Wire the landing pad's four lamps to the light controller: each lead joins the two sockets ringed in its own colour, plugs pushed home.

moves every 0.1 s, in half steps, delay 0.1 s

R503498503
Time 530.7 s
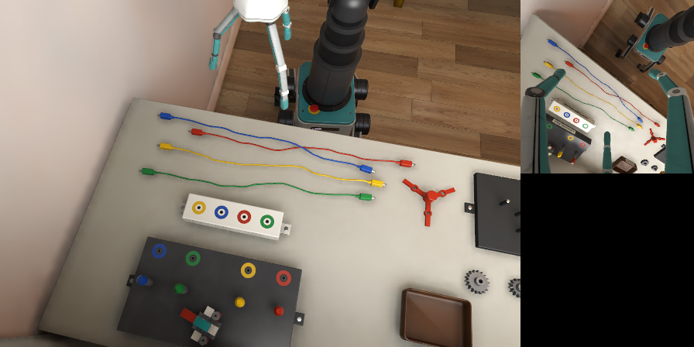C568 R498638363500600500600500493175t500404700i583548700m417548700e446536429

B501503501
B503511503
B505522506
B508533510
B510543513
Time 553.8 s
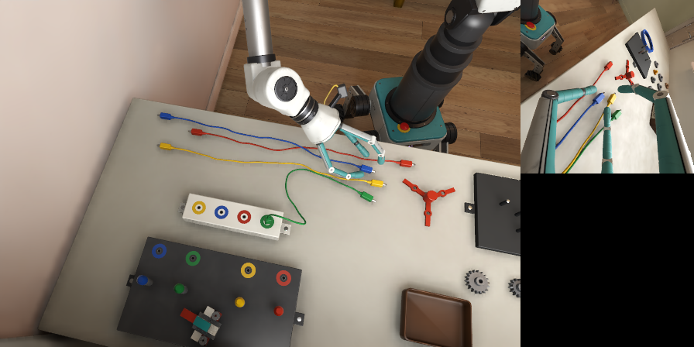C568 R560685332574561473499460408047t500470700i526515700m474515699e500594430

hold
hold
R501510502t500506500i495497500m505497500
R498522501t500511500i490494500m510494500
R498530501t500512500i490494500m510494500
R498526501t500512500i490494500m510494500
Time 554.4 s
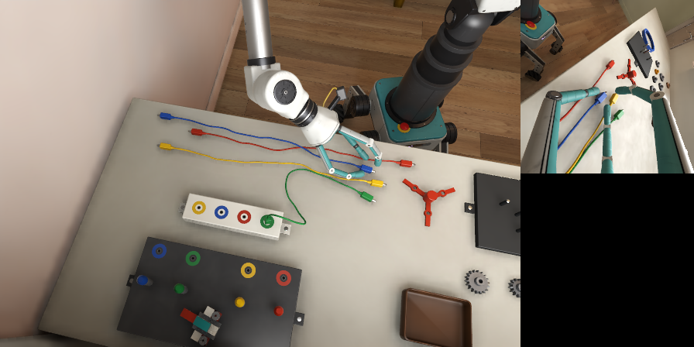C568 R560687332574561473499461408031t500478700i519511700m481511700e500594429

R501518502t500502500i498499500m502499500
R501510502t500506498i493496498m507496498
Rt500510496i487493495m513493495
Ri487493496
Rt500505499i496498499m506494498
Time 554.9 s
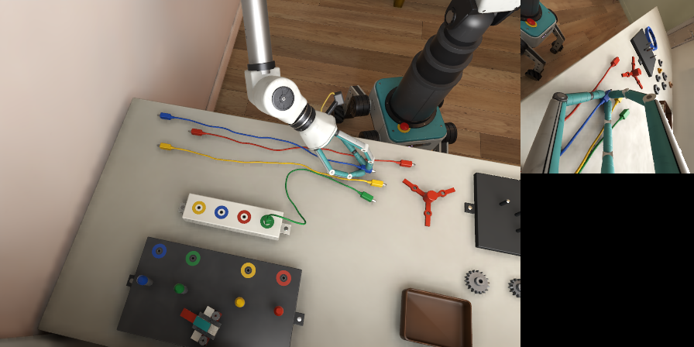C568 R559691332574561473499461408008t500488698i506504697m491508698e500595427

Ri499499500m505493498
Rm505492498
hold
hold
R501488502497500503500
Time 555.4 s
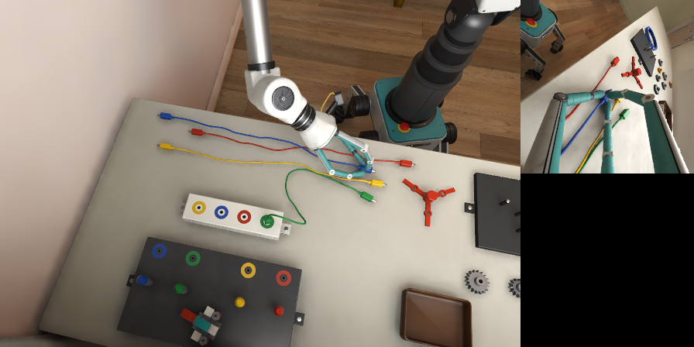C568 R559691332574561473499461408008t500488699i506504697m490507699e500595427

R497476500491500505500e502500522
R483456498479498509500
R466440494469494513500m506492497
R443428488458492522500
R424424480449490529500t500506498m506491496
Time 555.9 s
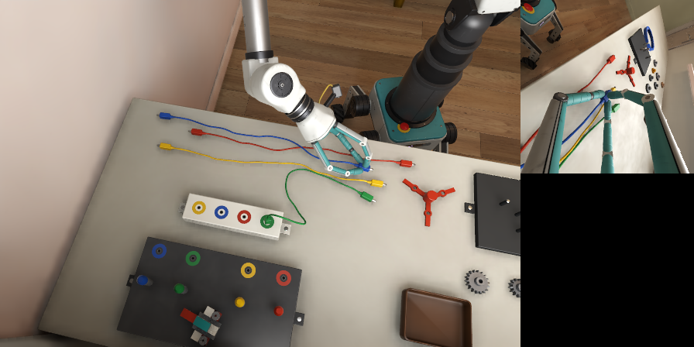C568 R555684330571562466503449414008t500488699i506503697m490507699e500594433

R409424474444488536500i498499499
R403430474445488540500e512506555
R396436472447488546500t500507498m506491497e511512548
R395442470451488551500e509516539
R394446469457486554500i497499499m507490496e506514526
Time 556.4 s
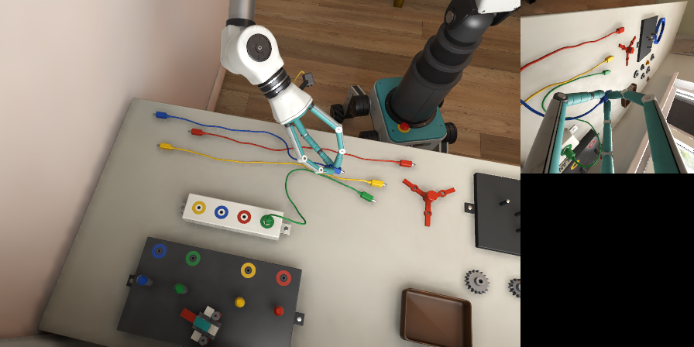C568 R534669323557563447529425441008t500488699i505503697m490506699e503592446

R392452467459486557500t500508497m508490496
R389458467465486561500
R389464467469486562500
R388470465474484566500i498498499m509489495e494510487
R390478464480484566500e491512476
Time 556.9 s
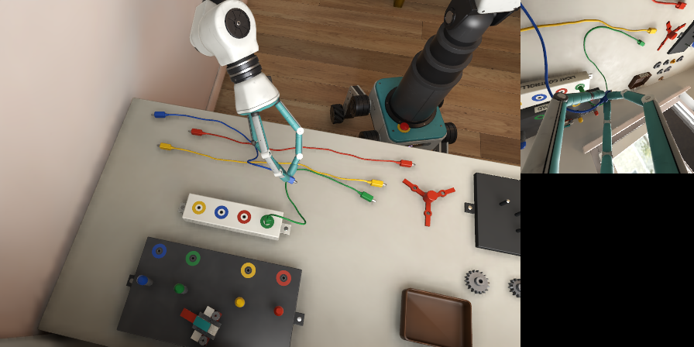C568 R508661315535567434566433467007t500488698i505503697m489506699e504594449

R391490463485482567500
R398504465489482569500
R410520470495480569500
R427532475501478567500
R448540481506478567500
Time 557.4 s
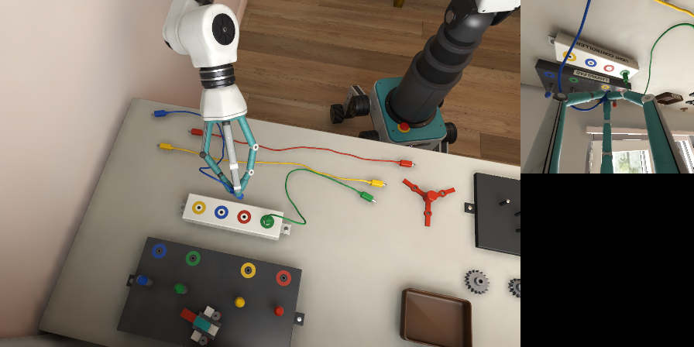C568 R484662307510572431595472484007t500488698i505503697m489506698e502594444

R467546486514476567500e493488457
R485544492518474566500i499499500m508489496
R495536494521474560500
R500526497521478547500
R502516499518484534500t500509498i495497498m511494496
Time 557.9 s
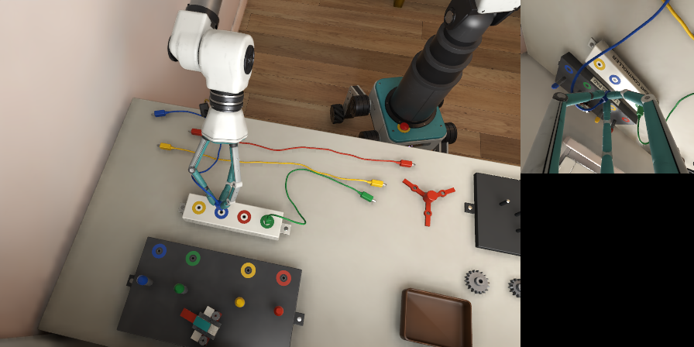C568 R476672305487578439598519503007t500488698i505503697m489506699e501590435

R503506500511490519500
hold
R503498503
R503496503501500502500t500506498i498499499m507494497
hold
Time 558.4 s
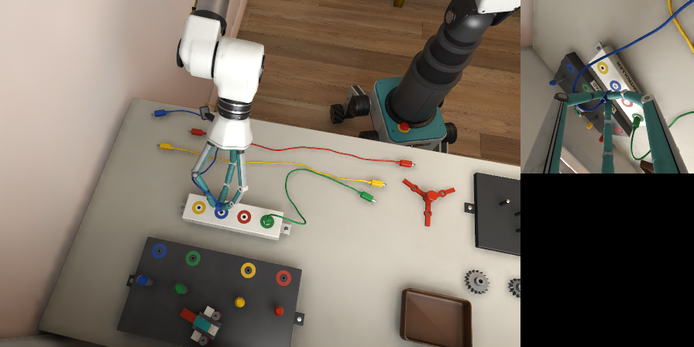C568 R476674305481580443595530510007t500489699i505503697m490508699e501589431

hold
hold
R504504502503500500500
R504512502504500499500
R503518500504500499500
R503518500503500500500
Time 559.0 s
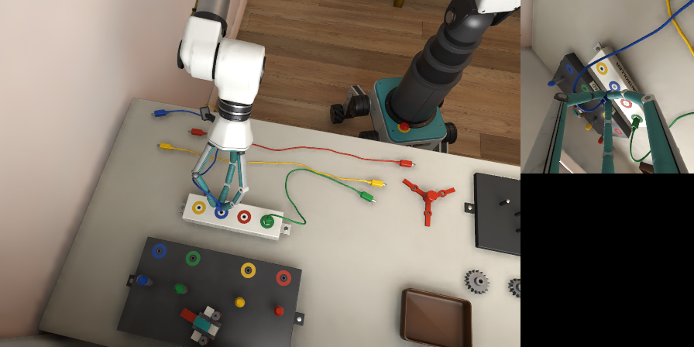C568 R476675305481581445595530511007t500489699i505504697m490508699e501589431

R504516502
R504512502
R503512503
R503512503
R503514503
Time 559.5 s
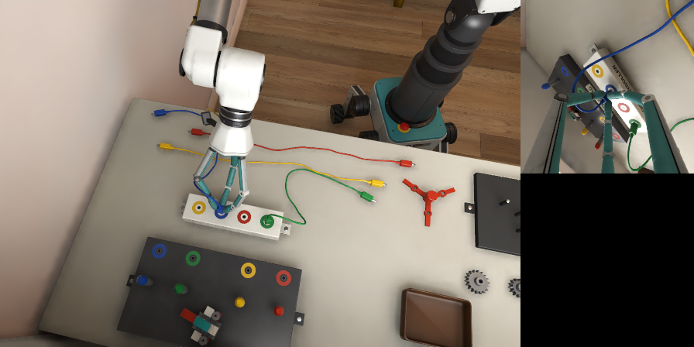C568 R476679305481582446595530511007t500489699i505503697m490508699e500590429

R503516503t500507498i497498499m509493497
Rt500508498i496497499m510492497
Rt500509497i495496498m512492496
hold
hold
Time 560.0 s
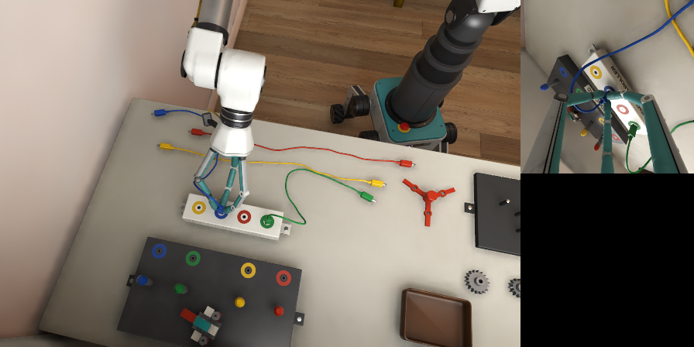C568 R476680305480581445595530511006t500488699i504503696m490507699e500590429

R501512502
R501514502
hold
hold
hold
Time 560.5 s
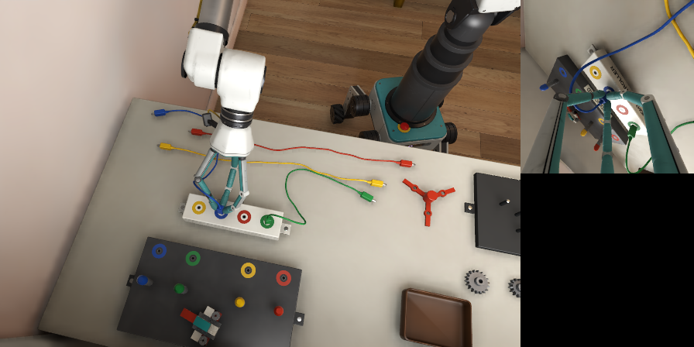C568 R476680305480581445595530511006t500488699i503502696m489506699e500590428

R503504500t500505499i498499500m506496498
R503496500503502497500t500501500i500500501m500500501
R502486499501514492500t500499500i501501500m499500500
R502476496497532481500t500498500i502501500m499501500
R501466494492558465500i502501499m498500499
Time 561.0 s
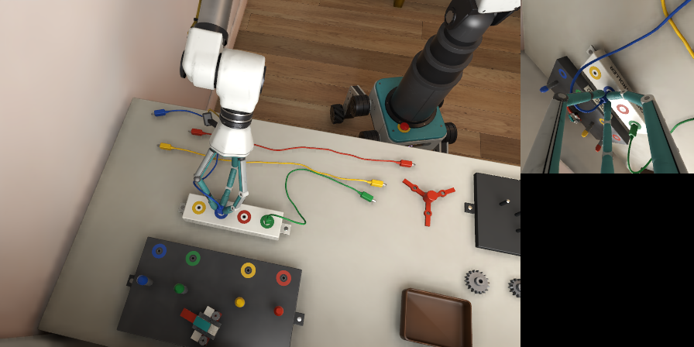C568 R476680305480582446596527507009t500487699i504503697m488508699e500590428

R501460492489580449500t500497500i502501500m497501500e497510484
R501468492487596441500t500495500i508505501m495502500e496514480
R501478492487598441500i511506502e496518480
R502488493489590446500t500497500i510506502
R499494496490574456500i504502501
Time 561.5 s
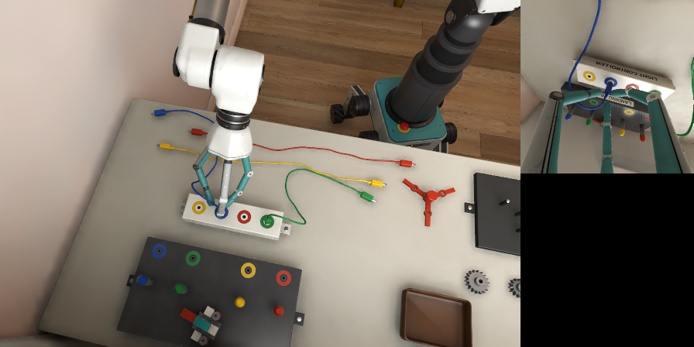C568 R476674303481585452585490448024t500481699i515509698m483510699e500591426

R502496499493548472500i501500501
hold
hold
hold
hold
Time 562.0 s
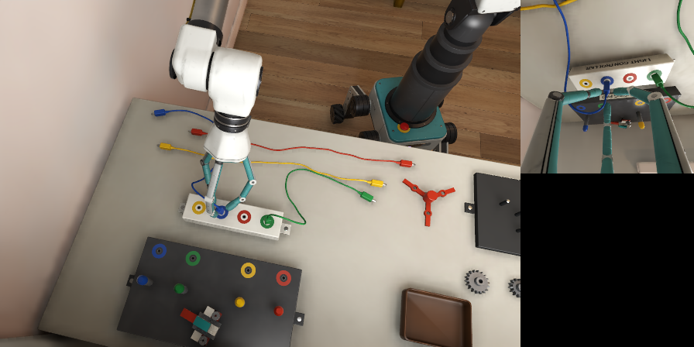C568 R475674303481587453565475428027t500480699i518510699m483510699e500592424

R500500500t500502500i498499500m502499500
R499502498t500504500i496498500m504498500
Rt500504500i496498500
Rt500504500i496498500m504498500
Rt500504500i496498500m503498500
Rt500504500i496498500m503498500
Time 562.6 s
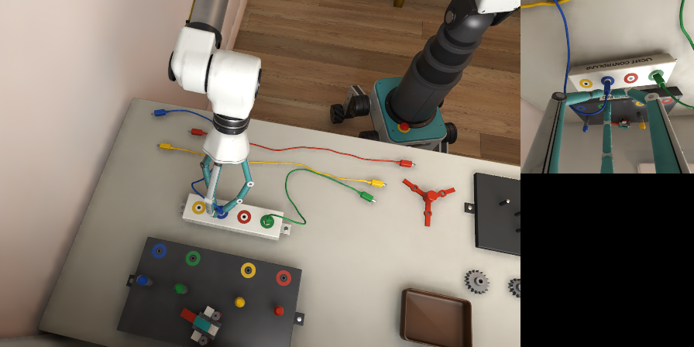C568 R475675302481587453565475428016t500486699i513507699m487507699e500592423

R504498502t500504500i496498500m503498500
R504500502t500504500i496498500m503498500
R505500503t500504500i496498500m504498500
R505502503t500499500i500499500m504498500
R504506505i501499500
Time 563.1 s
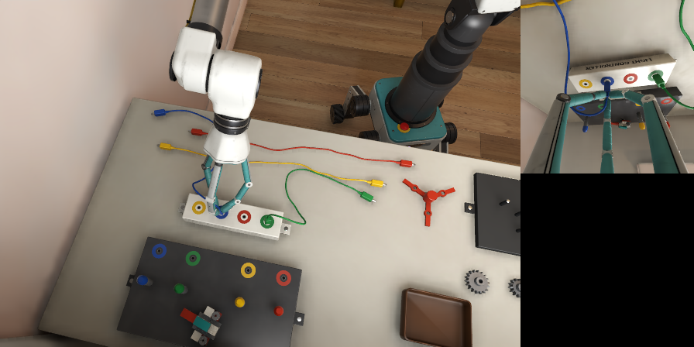C568 R475675302481586453565475428005t500491699i508506700m493504699e500592423

R504510505m504498500
R501516504502500499500m504498500
R499520506t500501500i498497499m502499499
R499526506t500506498i490493496m509494495
R499530506t500511496i484488493m516490492
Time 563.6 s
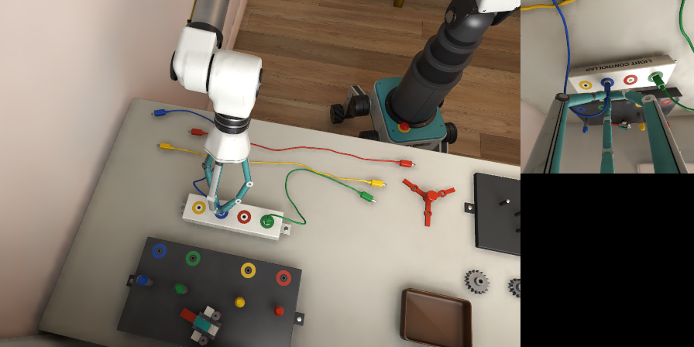C568 R475676303482586453565475428004t500492698i507507699m494504700e500592424

R500528503t500512496i482486492m518489491
R500526503m518489491
hold
hold
R501512502
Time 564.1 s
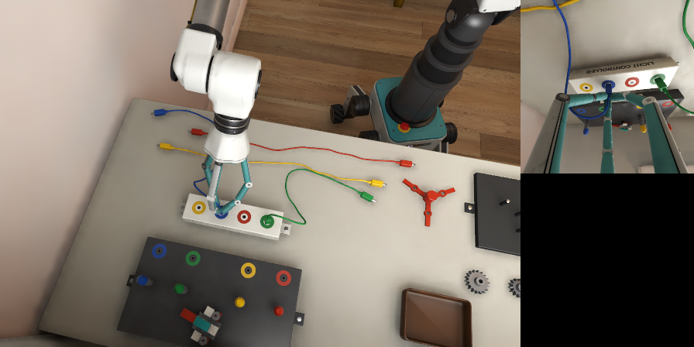C568 R475677303482586453565474428002t500494696i504510699m495504699e500592423

R503500500
R502494499
R502490499
hold
hold
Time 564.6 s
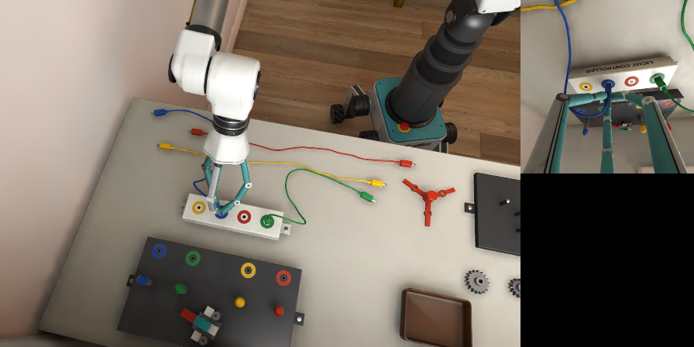C568 R475677303482587454565475428001t500493697i505509699m496502699e500592423

Rt500507498i489488494m511493495
Rt500508498i488487494m512493495
Rt500510497i486486493m514492493
Rt500511496i484485492m516491492
Rt500508497i487487493m512493494
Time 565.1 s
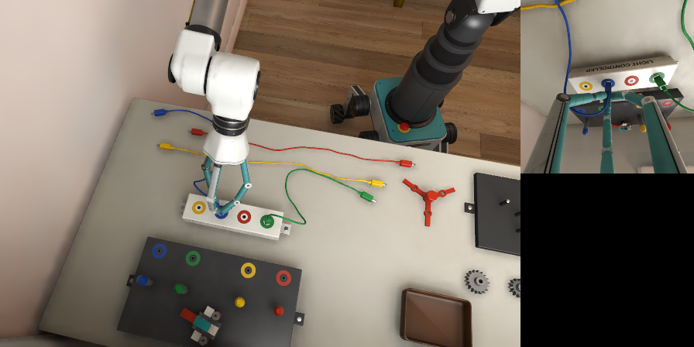C568 R475677303482587454565475428001t500493698i505508700m497502699e500592423

R503492503t500496500i501495497m498501498
R504490505t500482501i516504499m482510500
R502488506t500478501i521507500m477513501
R504484507497500500500t500483501i520509502m480511502
R505478506i508504501m491505501
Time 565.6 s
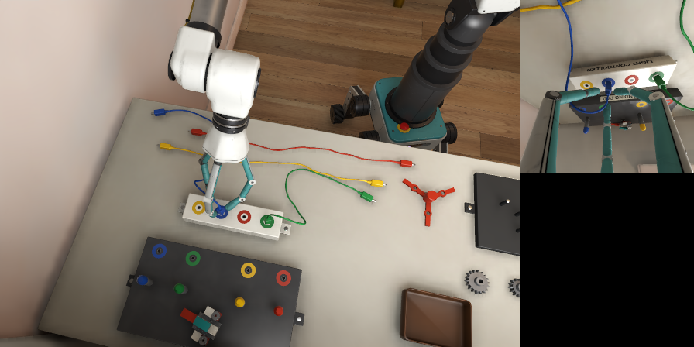C568 R475675303482587454565475428038t500473699i522513699m479512699e500592424

R507458512495500497500m498502500
R508432519491500492500
R528420531487500487500
R563424541483500483500e513482575
R598446546482498478500e515486581
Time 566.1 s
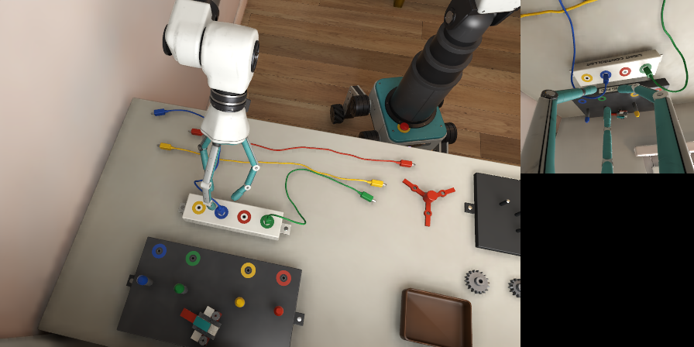C568 R478664306486585448563467430048t500469699i526515700m474515699e501588430

R625474547480498473500e518496584
R638496547479496465500e518506578
R643508547481496456500e517522574
R644514545486494452500e514536564
R642518543491494448500e511548551
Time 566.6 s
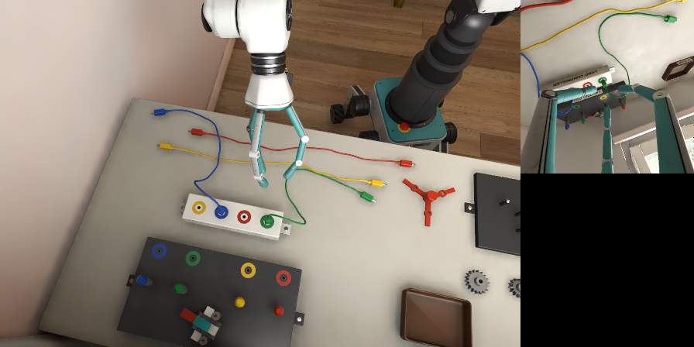C568 R506660315506577437554444437048t500469699i526515700m474515699e505586448

R641522539498492447500e505554535
R641524539504490445500e502554522
R640528537511488447500e497548505
R642532536515488449500e494540492
R642534533520488452500e488532473
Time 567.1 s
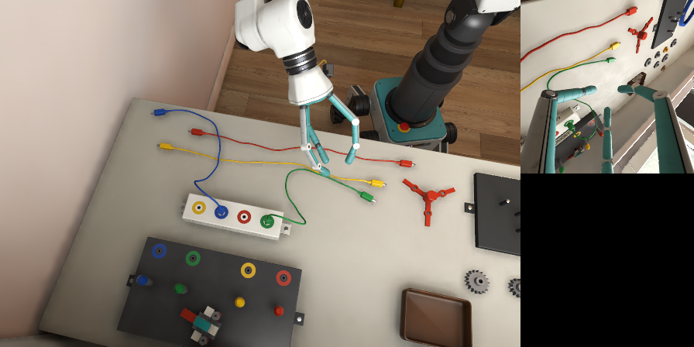C568 R538665324538569439532428438048t500469699i526515700m474515699e507595456

R639536533527488454500e484526456
R635540531532486458500e479520440
R625542529536486462500e477516423
R611544525540484467500e476514408
R593542519542486473500e478516404
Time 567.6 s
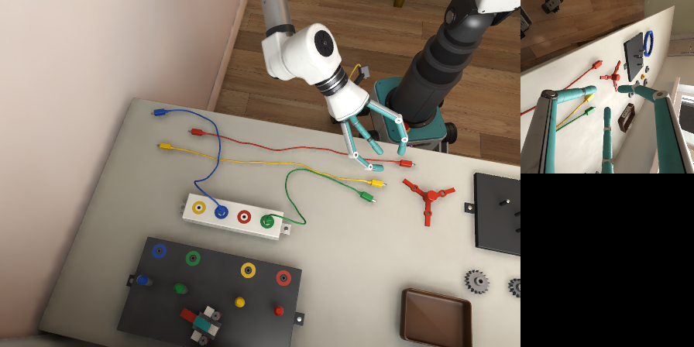C568 R569674331565564458515435425048t500469699i526515700m474515699e503599447

R576542513543486477500
R557540510541488484500
R539534506532490489500
R521526503523492494500
R511516504
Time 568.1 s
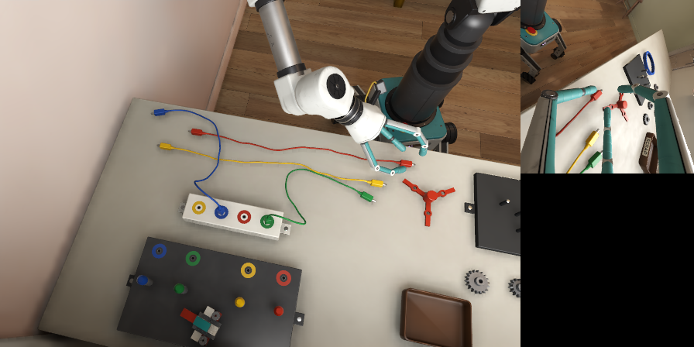C568 R583683335577562483515457411048t500469699i526515700m474515699e499602426

R504506502507498499500
hold
hold
R501498502
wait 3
R501510502498500501500t500505500i495497500m504497500
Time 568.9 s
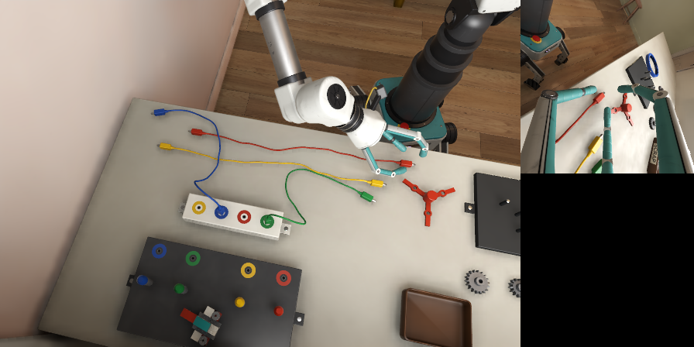C568 R584685335578562487516461409048t500469699i526515700m474515699e499603422

R501524502t500511500i490495500m509494500
R501532502t500511500i489494500m510494500
R501530502t500511500i489494500m510494500
R501520502t500503500i499499500m502499500
R501510502t500505499i494496498m506497498
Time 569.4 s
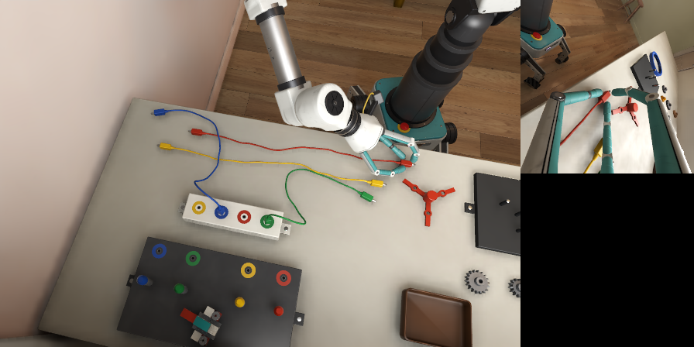C568 R584690335577562487516461409019t500484699i513508700m486508699e499604420

Rt500502500i498499500m502499500
R501502502t500503501i496498501m503498501
Rt500498501i501501501m499500501
Rt500502499i496498498m505497498
Rt500506497i491495495m510493495
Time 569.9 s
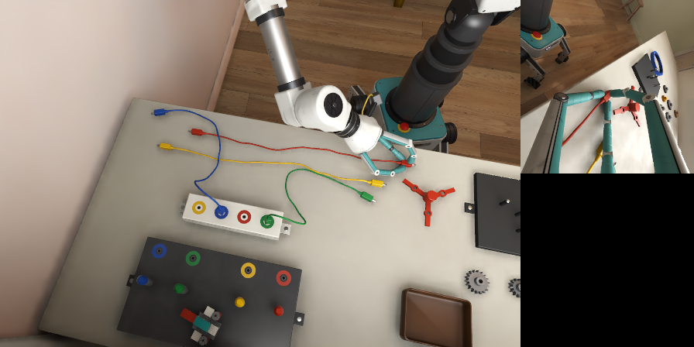C568 R584691335578562487516461409013t500487699i511506700m488508700e499604419

Rt500507497i490494495m511493495
Rt500508498m510492496
Rt500507498i494496498
Rm509491496
hold
R501492502497500503500
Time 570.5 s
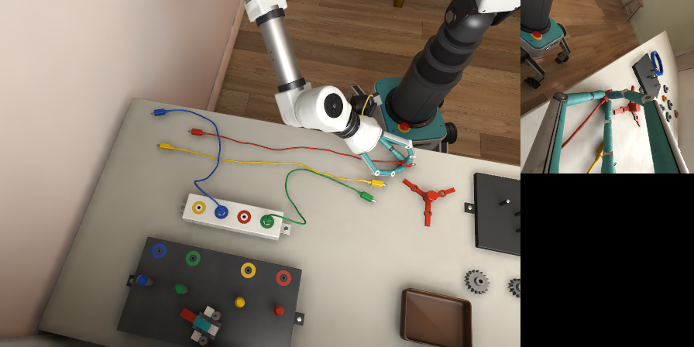C568 R584691335577562487516461409007t500489698i506504697m490507699e499604419

R498482501494500502500
R486462499485500504500t500506498i496498499m507491496
R468440493475498505500t500504499i499500500m506492497
R444422486464496509500e504490574
R420414478455494514500e508494585
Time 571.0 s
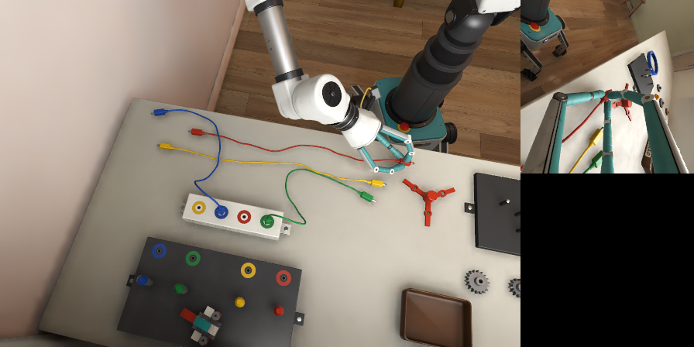C568 R580685333576562481517452414008t500488698i506503697m490507699e499603424

R400410471447494521500e512500586
R388414468442494527500e515504584
R381420466440492534500e514504574
R378426466442492540500e514510561
R377434464446492545500e512512542
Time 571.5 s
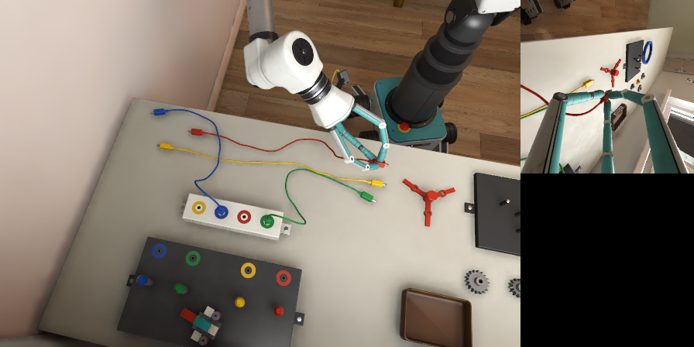C568 R556667325565563459533427440008t500488699i506503697m490507699e502602442

R376440460449492548500e510514534
R373446460452490552500i499500500m505492497e506512516
R373452460459490557500e502512509
R369460458465490561500e499508498
R368470456469490562500e496506485
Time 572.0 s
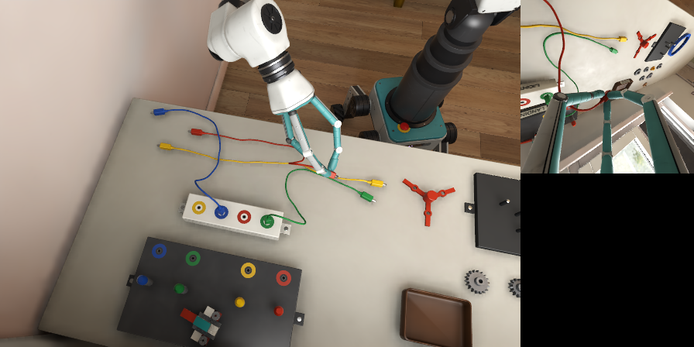C568 R527656315544566440565430470008t500487699i506504697m489506699e504604449

R371488457474488566500e493502472
R376506457481486568500e491502471
R393524462488486570500t500507498i498499500m507492497e491498464
R411544468493486570500t500508498i497498499m509491496
R436558476499484571500t500509497i496497498m510490495
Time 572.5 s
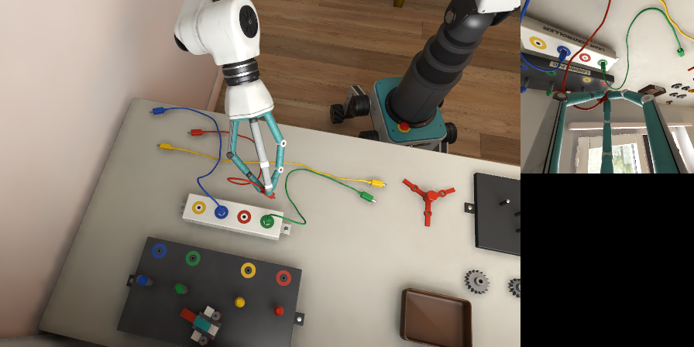C568 R498657305517571432593466488008t500488699i505503698m489506699e502604444

R460564484506482570500
R480560488512480568500i497498499
R494550492520478564500t500508497e492484452
R499538496520480556500t500506498i500499500m508491496
R503526497519484542500t500505498i501500500m507492497
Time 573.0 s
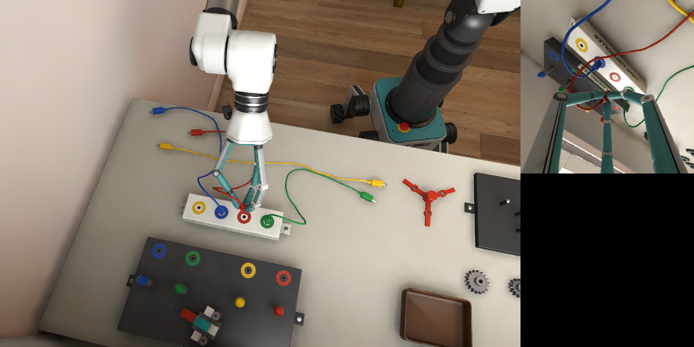C568 R489670302490578438599515503007t500488698i505503697m489506698e501600437

R503514500515490527500t500506498
hold
hold
hold
hold
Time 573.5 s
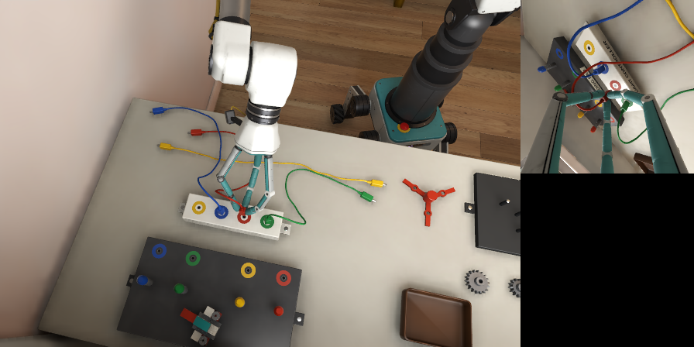C568 R489674302481580443595530510008t500487698i506503698m489506699e500599432

R504506502497500503500
R505514503497500505500
R505522506
R504522505i501500501
R503518503498500501500
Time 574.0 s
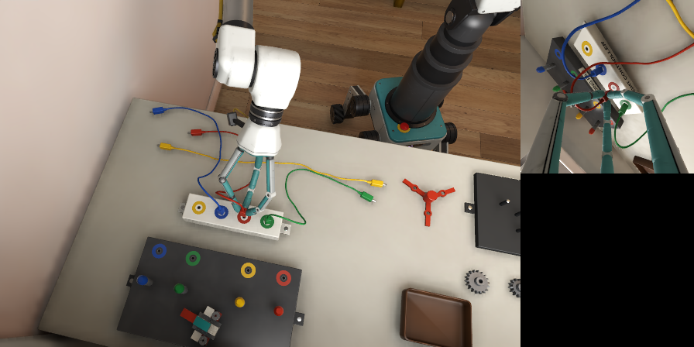C568 R489676302479579442594532510008t500487698i506503698m489506699e500599432

R504514502
R504512502t500505499i498499499m506495498
R504512502t500503499i499500499m504496498
R503514503t500504499i500501500
R503516503t500505499i500501500m506495498
